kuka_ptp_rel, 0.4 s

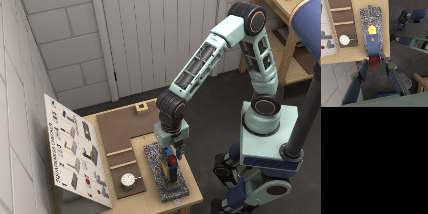R joints 11 17 61 107 -17 66 110, 349 272 226, 0 -1 -100, -80 -60 1, 43. Torso joints 370. Base. Camera 242 964 1295, 13 -64 -75, -99 -16 -3

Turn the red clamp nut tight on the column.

PTP_REL {A1 7.20, A2 6.27, A3 12.03, A4 0.13, A5 -8.10, A6 2.43, A7 -40.41}
